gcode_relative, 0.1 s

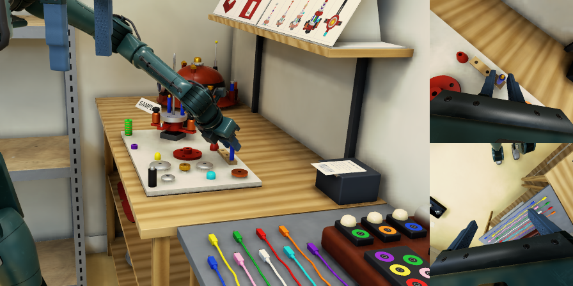R 381 -169 1176, 0 0 -100, 0 100 0, 110. L 466 543 831, 36 61 -70, 86 -51 0, 25. Base. Camera 659 -739 1273, -18 93 -32, 98 20 4

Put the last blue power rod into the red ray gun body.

T2 G91 G1 X0.1 Y0.1 Z0.5 A-0.2 B0.1 C0.2 S25.5
